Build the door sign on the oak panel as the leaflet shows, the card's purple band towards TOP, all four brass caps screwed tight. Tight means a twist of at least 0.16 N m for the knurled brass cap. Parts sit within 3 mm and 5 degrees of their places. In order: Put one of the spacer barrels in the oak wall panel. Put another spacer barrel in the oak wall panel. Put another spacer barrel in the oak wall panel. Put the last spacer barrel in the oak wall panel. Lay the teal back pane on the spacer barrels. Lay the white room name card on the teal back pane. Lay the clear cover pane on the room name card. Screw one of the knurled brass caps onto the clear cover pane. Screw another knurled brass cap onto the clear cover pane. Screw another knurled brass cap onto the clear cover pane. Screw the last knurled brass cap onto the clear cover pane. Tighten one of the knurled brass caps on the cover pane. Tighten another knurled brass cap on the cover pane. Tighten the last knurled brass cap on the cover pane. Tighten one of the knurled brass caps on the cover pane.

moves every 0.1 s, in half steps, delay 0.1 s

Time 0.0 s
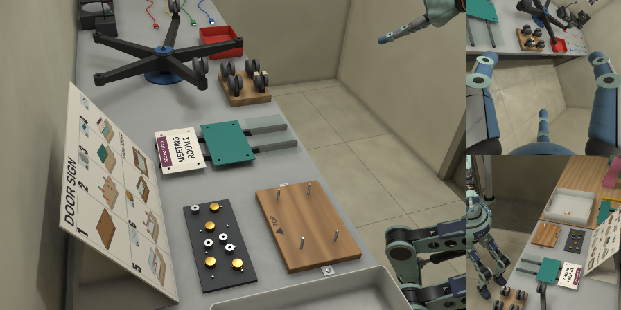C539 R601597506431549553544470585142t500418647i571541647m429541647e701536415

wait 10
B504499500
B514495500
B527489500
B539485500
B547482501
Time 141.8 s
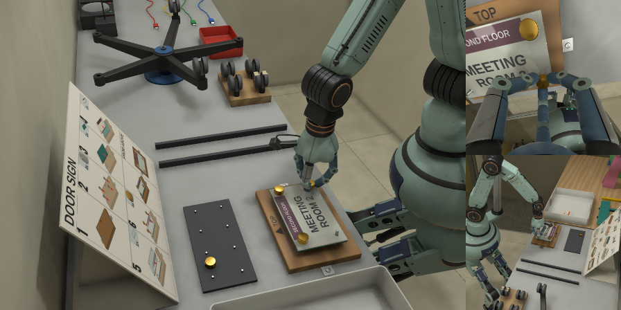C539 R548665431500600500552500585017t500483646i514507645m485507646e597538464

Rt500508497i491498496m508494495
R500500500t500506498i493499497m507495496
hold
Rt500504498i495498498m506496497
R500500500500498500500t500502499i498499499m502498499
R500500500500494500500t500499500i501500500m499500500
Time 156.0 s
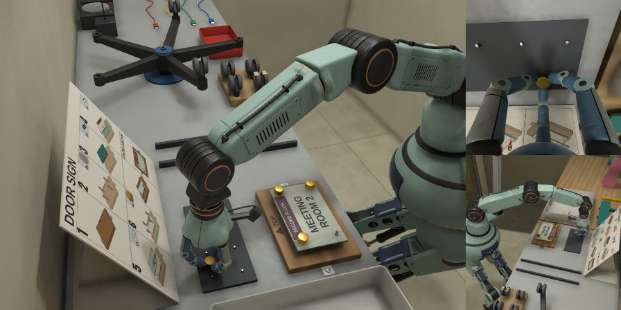C539 R492674383500600500471500404018t500482646i515509646m486508646e561588430

R500472500
R502446501500498500500m508495496
R515432504500484500500
R532430507500464500500
R553452510500440500500
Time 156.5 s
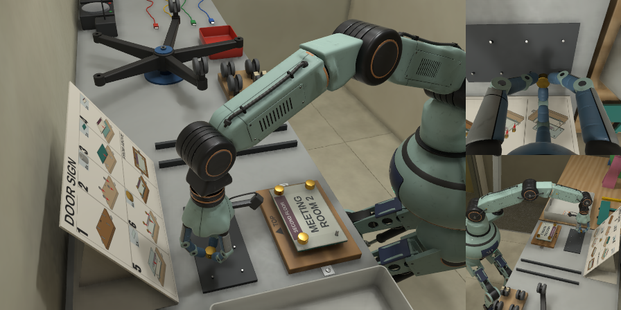C539 R493664383500600500475500403017t500483646i514508646m486508645e563582431

R567482511501422498500t500509496i490494495m510495495
R574494515501414498500
R575496517499412497500i490493495
R578494516499412497500
R578496516501412498500
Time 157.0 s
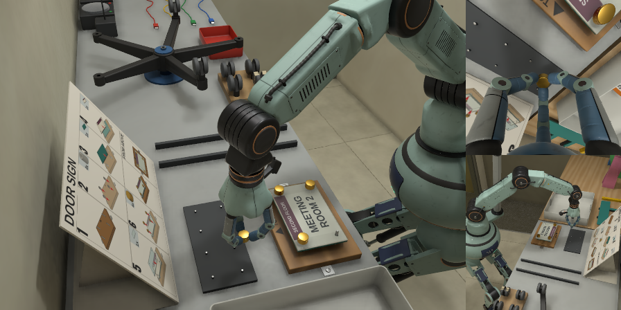C539 R511658387500600500545500411017t500483646i514509646m486508645e574563437

R578498516500412500500
R576498515500412500500
R574496515501410498500
R574498515501412498500
R574500516501412498500
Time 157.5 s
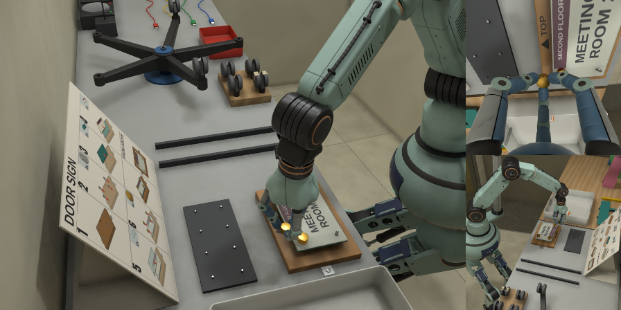C539 R532657391499600500596501473017t500483646i514508646m486508645e585550443

R574498516501412498500
R572498516501414498500m509494495
R569500512501418498500
R556500511501434498500
R540500508501454498500
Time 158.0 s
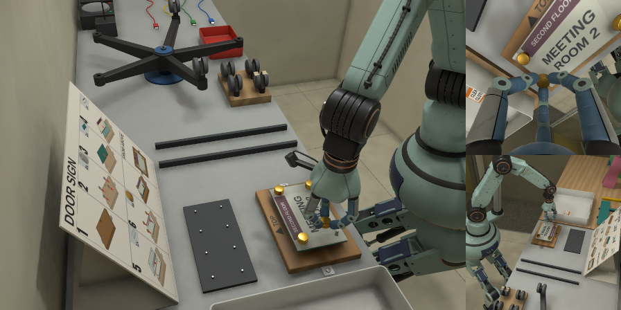C539 R552657395499600500585501552017t500483646i514508646m486508645e595541449

R520500504499476497500
R506500501498492499500
hold
hold
R500514500
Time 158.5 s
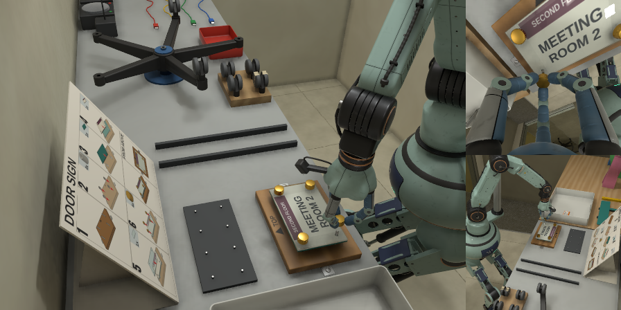C539 R557657396500600500572501570017t500483646i514508646m486508645e598540451

R503530499
R503530499
R500520500
R500516500
R500514500
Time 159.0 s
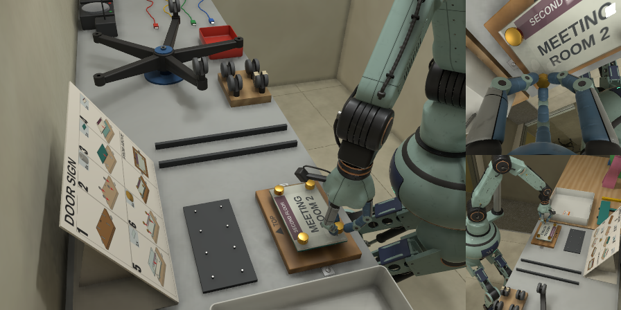C539 R558662396500600500572500570017t500483646i514508646m486508645e596541448

R500508500
hold
hold
R498502499500528500500
R498502499500558500500
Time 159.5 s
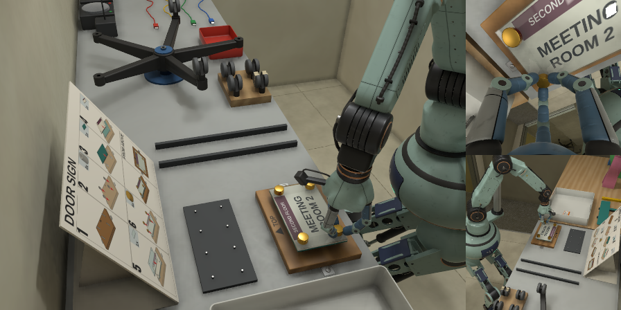C539 R558664396500600500572500570017t500483646i514508646m486508645e595542448

R498500499500582500500
R498500499500598500500
R498502499502608501500m508493496
R498502499502608501500
R498500499500608500500
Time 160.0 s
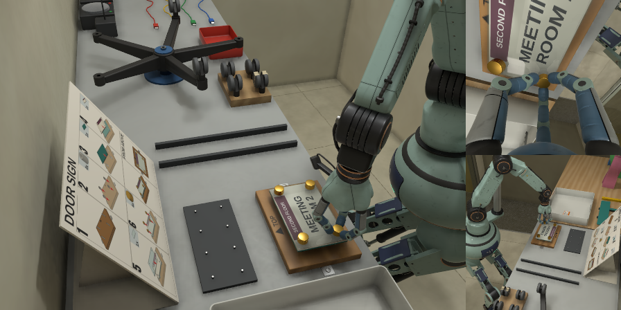C539 R558664396500600500600500497017t500484645i515508646m486508646e595542447

R496500500500610500500
R496500500500608500500
R497500501500610500500
R497500501500610500500
R497500501500610500500
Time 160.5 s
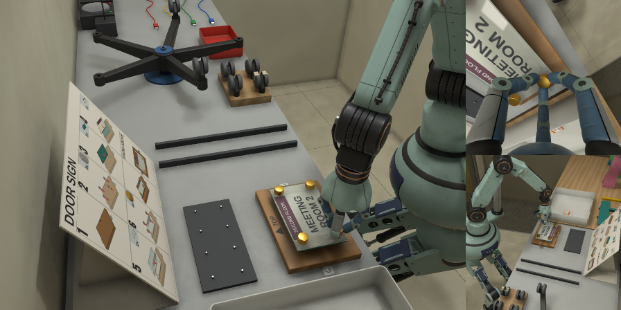C539 R557664396500600500550500413017t500484645i515508646m486508646e595542447

R497500501502608501500
R497500503502608501500i488493493m508494496
R497500503499608502500
R499500502499608502500
R499500502500610500500
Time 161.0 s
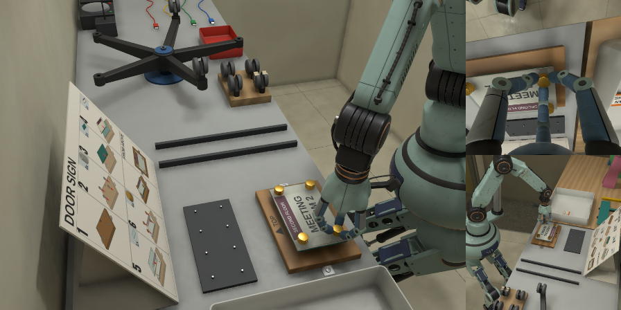C539 R557664396500600500460500408017t500483645i516508646m487508646e595542447

R499500502500608500500
R499500502500606500500
R499500502500608500500i487495494m507495496
R499500502502610501500
R499500502502608501500
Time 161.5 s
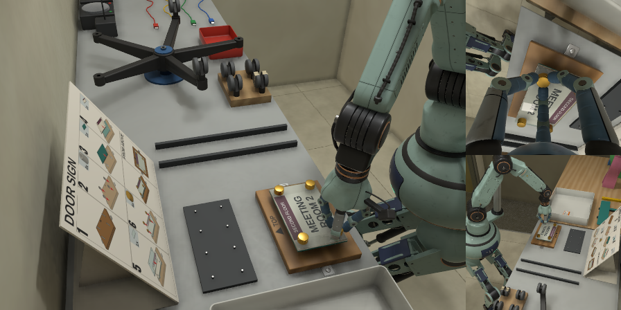C539 R557664396500600500400500498017t500483646i515507646m487507646e595542448

R501500503499608502500
R501500503499608502500
R500500500500610500500
R500500500500610500500
R500500500500608500500
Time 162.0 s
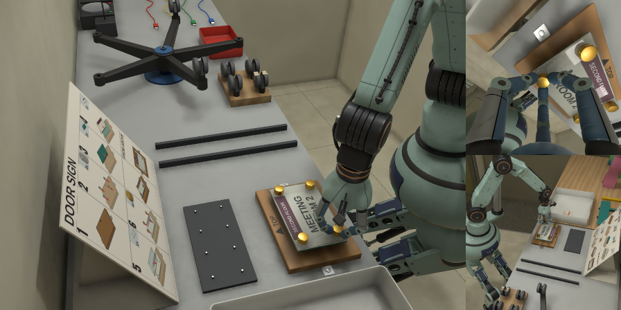C539 R558664396500600500447500585017t500483646i514508646m486507646e595542448

R500500500502604501500i490495495
R500500500502590501500
R500500500500570500500
R500500500500540500500
Rt500508496i492495496m507496496
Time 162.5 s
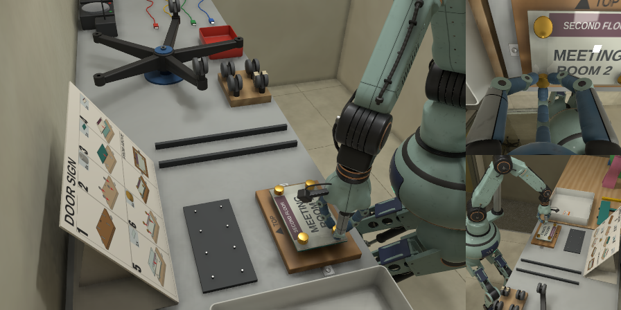C539 R558664396500600500531500595017t500483646i514508646m486507646e595542448

Rt500506497i494496497m505497498
hold
Rt500505498i495497498m504497498
R500500500500498500500t500502499i498499499m502499499
R500500500500494500500t500499500i501500500m499500500
R500500500500478500500t500497500i502501500m498501500
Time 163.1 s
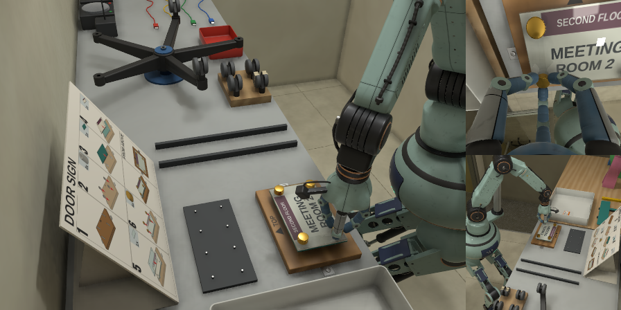C539 R558664396500600500536500593018t500483646i515509646m485508646e595542447

R499500502500458500500
R499500502500430500500
R500500500500404500500i502501500m498502500
R500500500500390500500
R500500500498392499500t500499500i502501500
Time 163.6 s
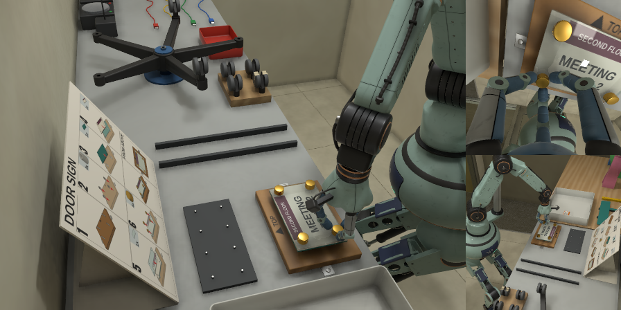C539 R558664396500600500484500599023t500480646i517510646m483509646e595542447

R500500500499390497500t500499501m499501500
R499500502501390498500t500499501
R499502502500392500500
R500500500500392500500
R498500499500390500500
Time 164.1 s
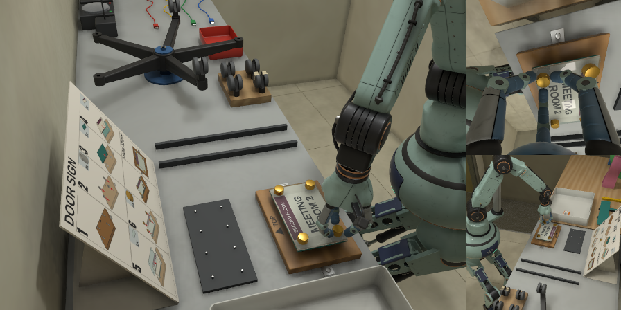C539 R558665397500600500407500537027t500478647i518511646m481511646e595542448

R498500499498390499500
R500500500499390497500
R500500500501390498500
R500500500500388500500
R500500500500390500500
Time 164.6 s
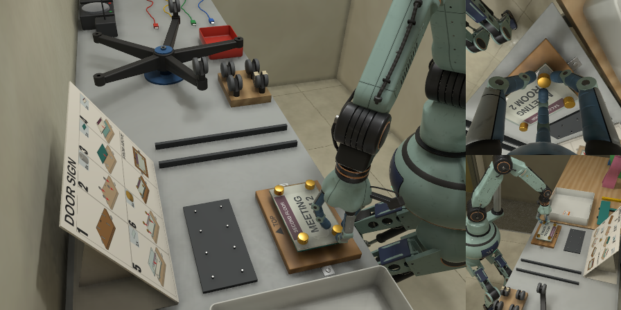C539 R557664396500600500421500438027t500478647i518511646m481511646e595542448

R500500500500390500500
R501500498500392500500
R501500498500390500500
R500500500500390500500
R500500500501390498500
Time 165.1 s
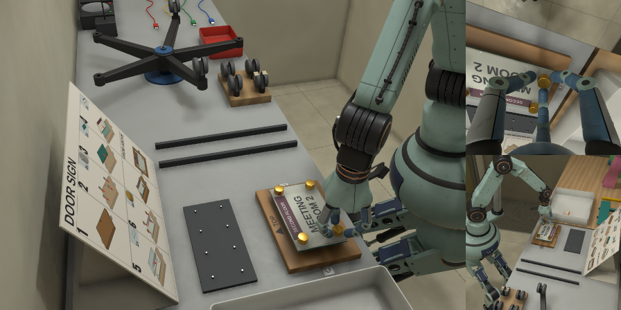C539 R558664396500600500513500401027t500478647i518511646m481511646e595542447

R500500500501390498500
R500500500500390500500
R500500500498390499500
R500500500498390499500
R500500500500392500500
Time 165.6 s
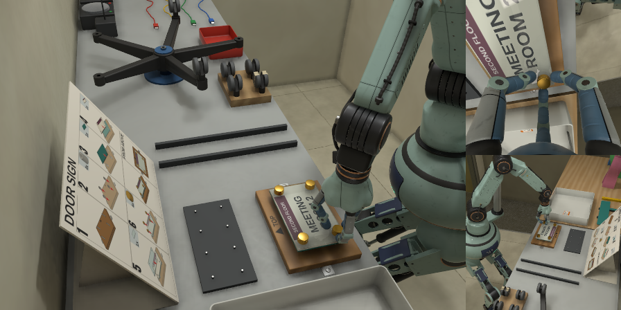C539 R558664396500600500593500462027t500478647i518511646m481511646e595542447

R500500500500392500500
R500500500500392500500
R500500500500408500500
R502500501500428500500
R502500501500460500500
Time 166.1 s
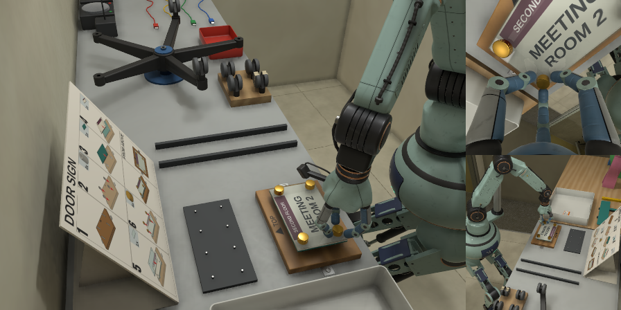C539 R558664396500600500583500556027t500478647i518511646m481511646e595542447

R500500500
hold
hold
Rt500505500i497498500m504498500
R500500500500502500500
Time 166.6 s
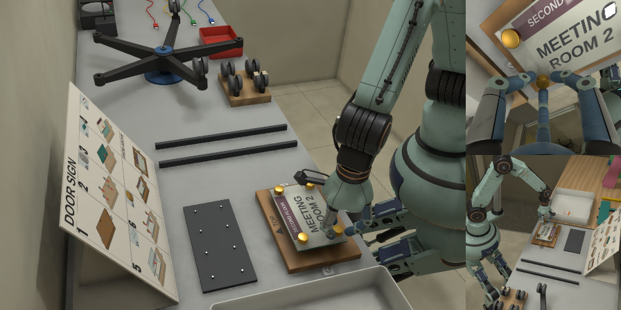C539 R558664396500600500572500569027t500479647i518511646m481511646e595542447

R500500500500506500500t500505500i497498500m504498500
R499500497500512500500t500500499i497498500m504498500
R500500500500530500500t500499500i497498501m499500500
R500500500500552500500t500503499i499499499m502498499
R498500499500580500500t500507498i494497497m507495496
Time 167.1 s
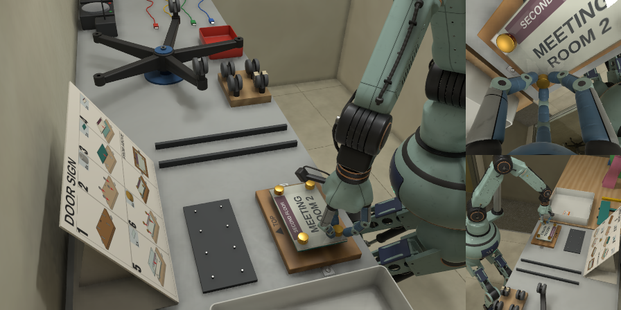C539 R558664396500600500583500556020t500481647i515508647m484510647e595542447

R498500499500604500500t500509497i491496495m510493495
R500500500500614500500t500509496i490495494m511493494
R500498500502616501500i488495494m511492494
R500498500502618501500t500509496i488495494m511491494
R498500499499616502500
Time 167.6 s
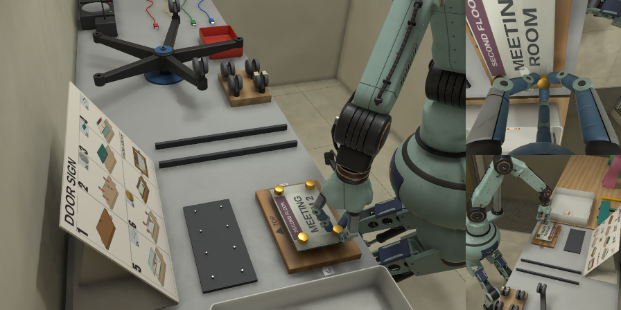C539 R558665396500600500592500460017t500484646i515507646m486510646e595542447

R498500499499618502500
R498498499500620500500
R498498499500618500500
R498500499500616500500
R498500499500618500500
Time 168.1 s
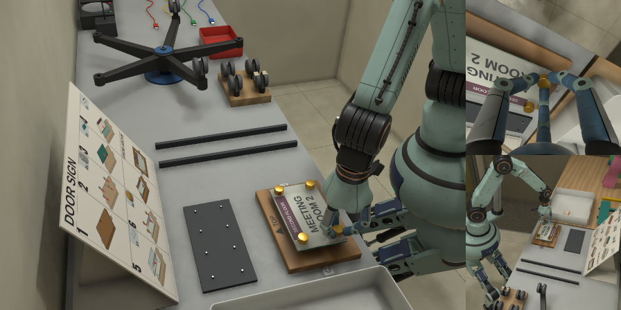C539 R558665396500600500506500400017t500484646i515507646m487509646e595542447

R497498501500620500500
R497498501502618501500i487497494m510492494
R497500501502616501500
R498500499499616502500
R499498502499618502500
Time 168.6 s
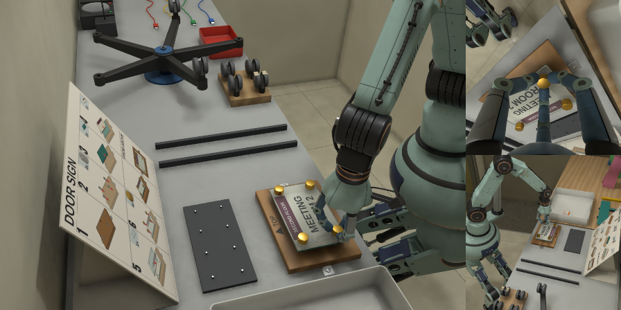C539 R558665396500600500413500451017t500484647i515507646m487509646e595543447

R499498502500618500500
R499498502500616500500
R499498502500616500500
R499498502500618500500t500510495
R499500502502618501500
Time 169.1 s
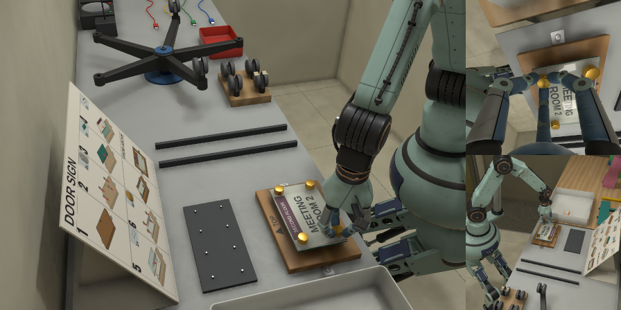C539 R558665396500600500417500556017t500484647i515508646m487509646e595542447

R500500500501618503500
R500498500499616502500
R499498502500614500500
R499498502500598500500
R500498500502576501500t501511495i489497495m511493494
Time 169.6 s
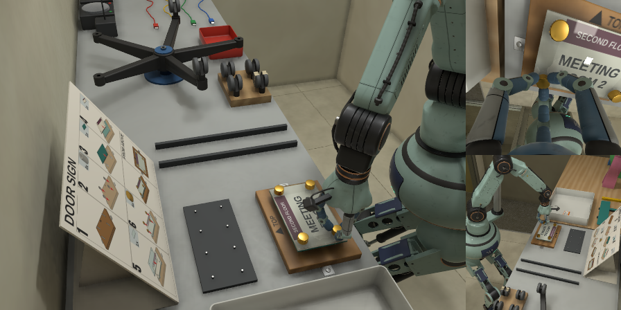C539 R558665396500600500510500599017t500484646i514508646m486509646e595542447

R500498500500544500500
R500500500500514500500
Rt501507496i493499497m508495496
Rt501507497
Rt500505498i495499498m506496497
R499498502500498500500t500502499i498499499m502498499
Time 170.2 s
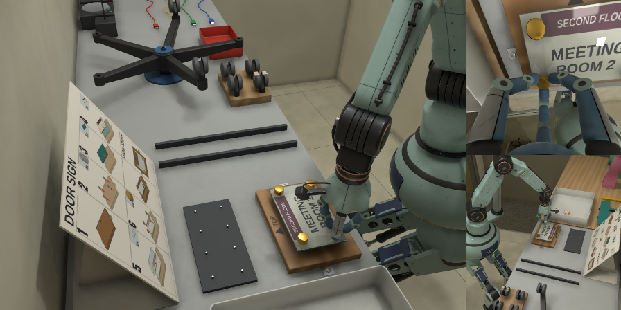C539 R558665396500600500537500593017t500484646i514509646m486510646e595543447

R501498503500492500500t500499500i501500500m499500500
R502498501500478500500t500497500i503501500m498501500
R500498500500458500500t500497500i503502500m497502500
R500500500500428500500
R499500502500404500500t500498500i501501500
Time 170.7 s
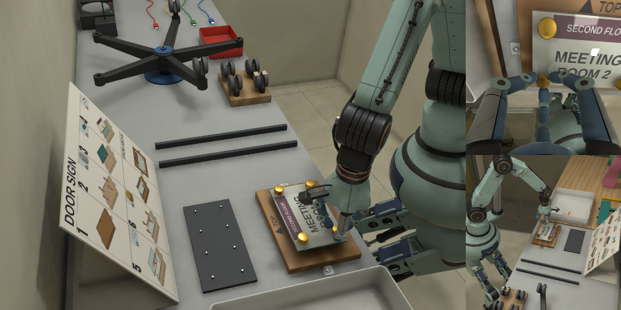C539 R558664396500600500513500599024t500480647i517510646m483511646e595542447

R499500502498394499500i501501500
R500498500499390497500t500499500
R500500500500390500500i501501501
R500500500500392500500m499500500
R500500500500390500500
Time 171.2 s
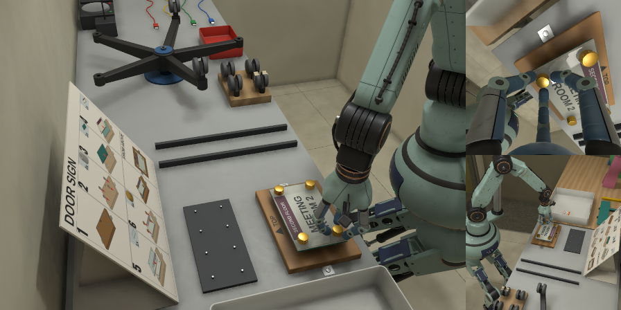C539 R558664396500600500422500563027t500479647i519511646m482511647e595542448

R500500500500392500500
R500500500501390498500
R500500500501390498500
R500500500498390499500
R500500500498390499500
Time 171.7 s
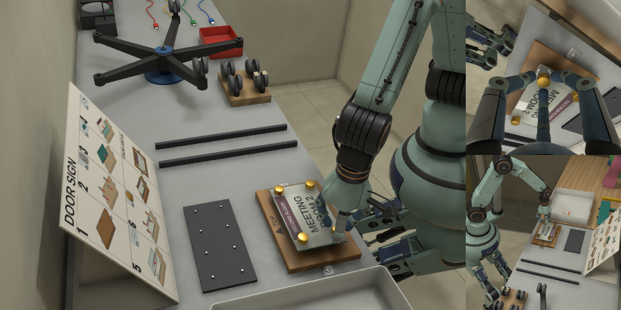C539 R558664396500600500406500466028t500479647i519511647m481511647e595542447

R498500499500388500500
R498500499500390500500
R500500500500392500500
R500500500500392500500
R500500500500390500500
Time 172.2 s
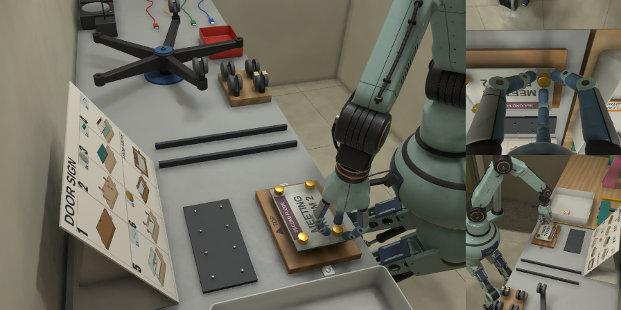C539 R557664396500600500482500402028t500479647i519511647m481511647e595542448

R500500500501388498500
R500500500500390500500
R500500500500392500500
R500500500500392500500
R501500498500390500500
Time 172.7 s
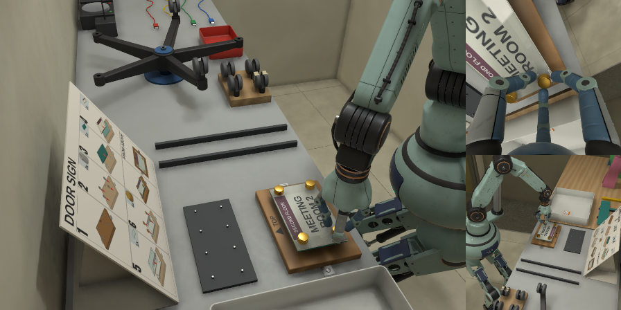C539 R557664396500600500576500436028t500479647i519511647m481511647e595542448

R500500500500390500500
R502500501500390500500
R502500501500390500500
R500500500500394500500
R500500500500408500500
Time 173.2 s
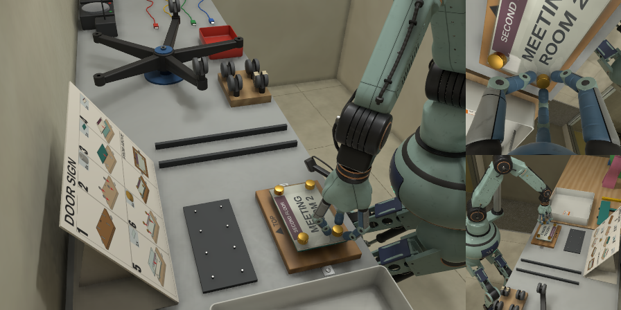C539 R558664396500600500594500534028t500479647i519511647m481511647e595542447

R500500500500430500500
R500500500500462500500
hold
hold
Rt500505500i495497500m504497500
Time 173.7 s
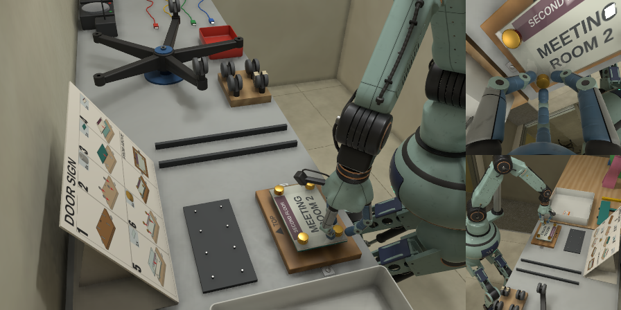C539 R558664396499600500572500570028t500479647i519511647m481511647e595542447

R500500500500502500500
R500502500500504500500t500505500i495497500m504497500
R500502500500510500500t500501500i496498500m505497500
R502500501500530500500t500503499i496497498m504498498
R500500500500552500500t500507496i492495495m508495495
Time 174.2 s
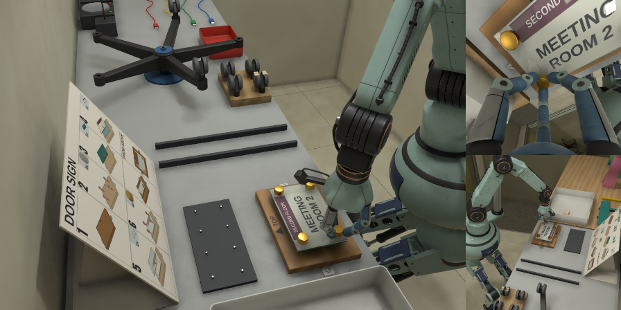C539 R558665396499600500577500564019t500482647i515508648m484509648e595542447

R500502500500580500500t500510495i489494493m510493493
R500500500500606500500t500508496i491497495m508494495
R500500500500616500500i490496495m509494495
R500500500500618500500t500508496i489496494m510493494
R498500499500618500500t500509496i488495494m511492494
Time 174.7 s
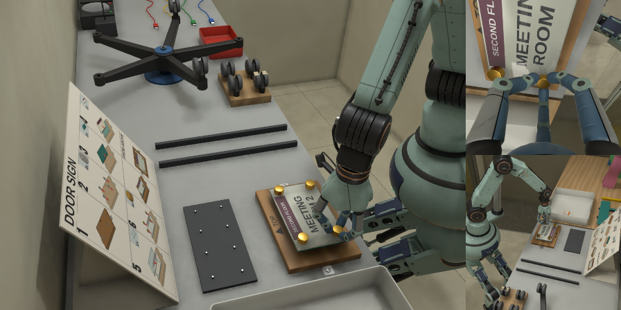C539 R558665396500600500598500482017t500484646i514507646m485509646e595542447

R498500499500618500500
R498498499502616501500i487496494
R498498499502616501500
R498500499499616502500
R498500499499618502500m510491494
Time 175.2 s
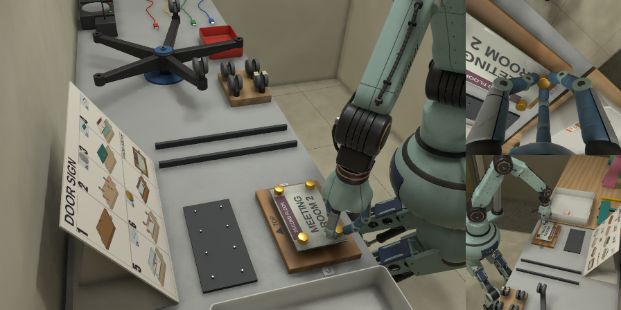C539 R558665396500600500528500404017t500484646i515508646m486509646e595542447

R498500499500618500500
R497500501500616500500
R497500501500618500500
R499500502500616500500
R499500502502618501500
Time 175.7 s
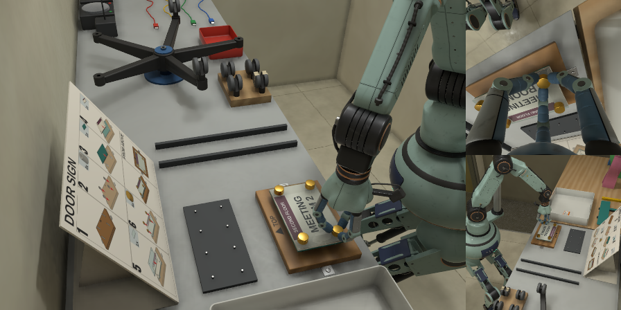C539 R558665396500600500426500432017t500484646i514508646m485508646e595542447

R499500502502618501500
R499500502499618502500
R499500502499618502500
R499500502500616500500m510493495
R499500502500616500500
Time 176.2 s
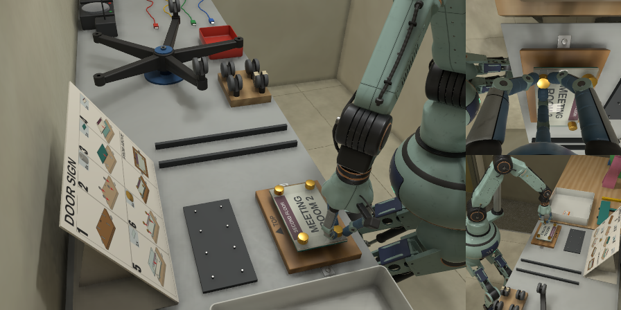C539 R558665396500600500407500536017t500484646i514508646m485508646e595542447

R499500502502618501500
R501500503502616501500
R501500503500616500500
R501500503500616500500
R501500503502598501500
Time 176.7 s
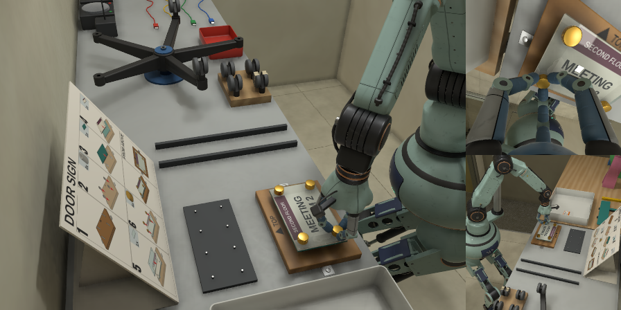C539 R558665396500600500490500599017t500484646i514508646m485508646e595542447

R502500501502576501500
R502500501500542500500
hold
hold
R502500501500496500500t500507497i491496496m508495496
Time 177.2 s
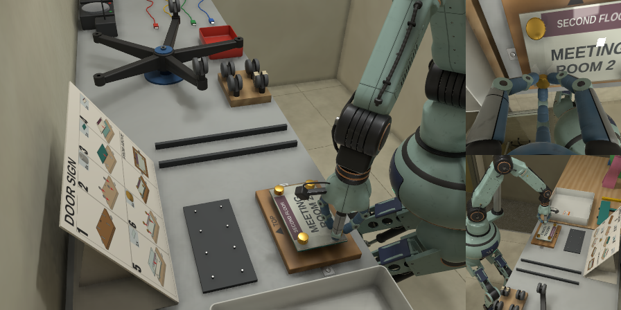C539 R558665396500600500536500593017t500484646i514508646m485508646e595542447

R502500501500492500500t500502499i497499499m503498499
R502500501500478500500t500499500i501500500m499501500
R502500501500458500500t500497500i503502500m497502500
R500500500500426500500t500497500i503502500m497502500
R500500500500398500500
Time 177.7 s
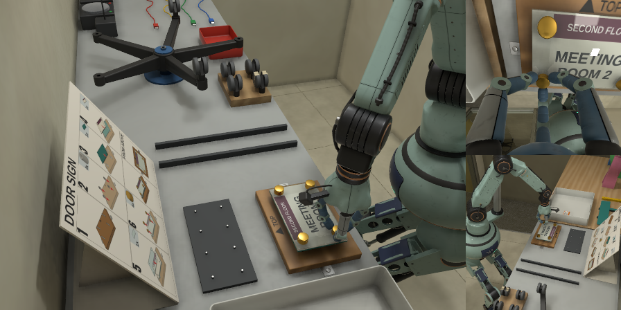C539 R558665396500600500512500599022t500480647i516509646m483509646e595542447

R500500500500388500500i502501500
R500500500500384500500t500499500
R500500500501386498500t500499500m500501500
R499500502501384498500i501500500
R499500502498386499500
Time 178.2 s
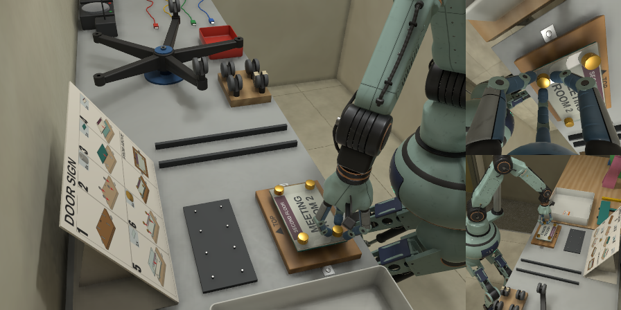C539 R558665396500600500419500559026t500479647i518511646m482510646e595542447

R500500500498382499500
R498500499500384500500m499500500
R498500499501382498500
R500500500501384498500
R500500500500384500500
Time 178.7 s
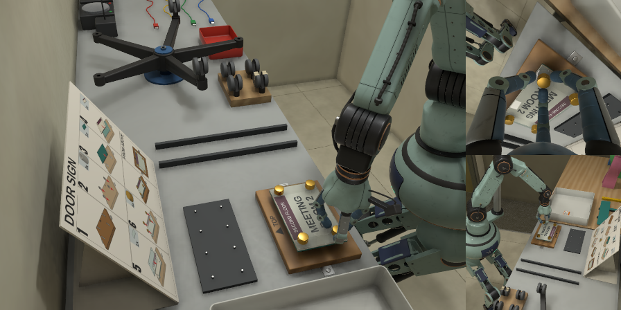C539 R558665396500600500411500455027t500478647i519511646m481511646e595542447

R500500500500384500500
R500500500500386500500
R501500498500384500500
R501500498501386498500
R500500500501384498500
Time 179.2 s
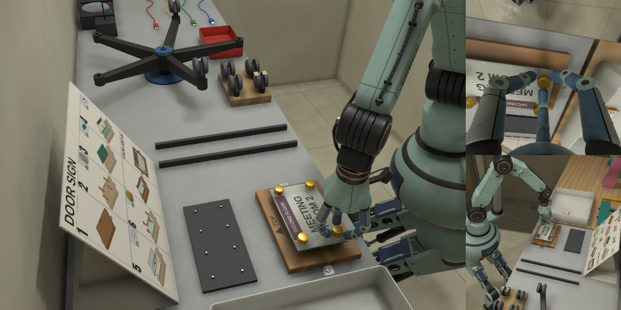C539 R558665396500600500499500400027t500478647i519511646m481511646e595542447

R500500500500382500500
R500500500498382499500
R500500500500388500500
R500500500500404500500
R500500500500428500500
